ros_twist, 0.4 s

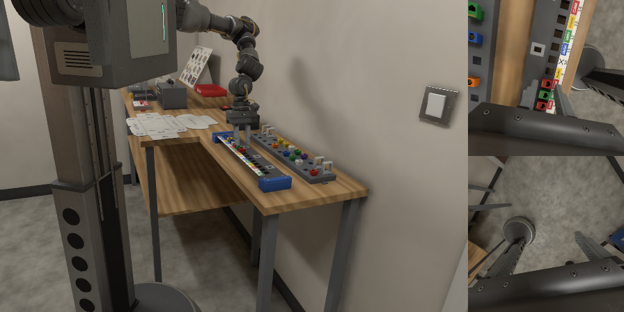R 328 -560 448, 0 0 -100, 0 -100 0, 110. L 326 323 73, 12 -17 -98, -82 -58 0, 32. Base. Camera 558 -823 479, -21 91 -37, 97 24 3

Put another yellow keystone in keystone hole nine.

right_twist: {linear: {x: 0.000, y: 0.000, z: 0.000}, angular: {x: 0.00, y: 0.00, z: 0.00}}
right_gripper: {position: 0.110}
left_twist: {linear: {x: 0.089, y: 0.123, z: 0.008}, angular: {x: 0.11, y: 0.09, z: 0.00}}
left_gripper: {position: 0.032}
cmd_vel: {linear: {x: 0.000, y: 0.000}, angular: {z: 0.000}}
